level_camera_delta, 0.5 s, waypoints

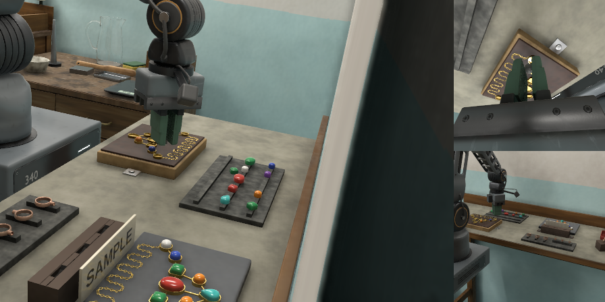R -67 258 751, 0 100 0, -86 0 -52, 11. Camera 1166, 5 34 94, 99 -14 0

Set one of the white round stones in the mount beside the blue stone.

R491508507500503500490
